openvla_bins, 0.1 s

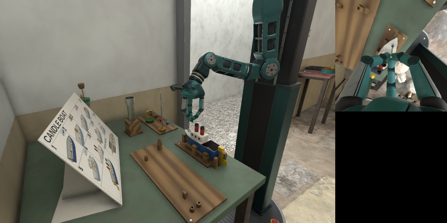R 102 24 763, -2 94 34, 83 -17 53, 0, tips 0 -10 152, 7 4 151, -6 3 151. Base. Camera 460, -3 -93 -38

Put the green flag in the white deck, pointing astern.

128 129 129 128 129 129 0 128 128 128 128 128 128 128 128 128 128 128 128
